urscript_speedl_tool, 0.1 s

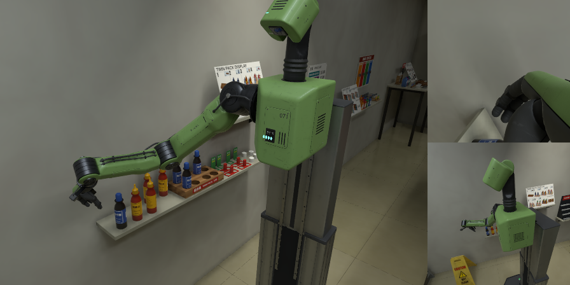R -429 623 982, 28 90 33, -84 7 53, 42, tips 15 18 125, 24 75 125, 7 76 126, -10 40 66. Base. Camera 844, 1 36 93, 100 -2 0

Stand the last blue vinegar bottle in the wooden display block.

speedl(in_tool([-0.056, 0.033, 0.039, 0.08, -0.03, 0.35]), a=5)
rq_move(142)
set_thumb([0.000, 0.000, 0.000])
set_index([0.000, 0.000, 0.000])
set_middle([0.000, 0.000, 0.000])
set_ring([0.000, 0.000, 0.000])
set_base([0.000, 0.000, 0.00])
